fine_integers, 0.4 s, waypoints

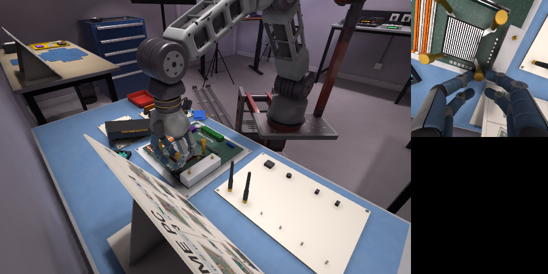R 755 -454 78, 0 0 -100, 42 91 0, 19, tips 18 -17 147, 18 18 147, -18 17 146, -18 -17 146. Base. Camera 1159 -365 439, -81 -1 -59, -1 100 -1
75492,-45411,7787,6803,30640,35,1924,1816,-1727,14690,1842,1797,14705,-1842,1706,14628,-1842,-1740,14628,0,0,0

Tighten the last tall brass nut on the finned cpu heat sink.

75400,-43900,7775,-7048,30609,49,2004,1816,-1776,14691,1842,1784,14658,-1842,1662,14620,-1842,-1735,14617,17,-8,-4
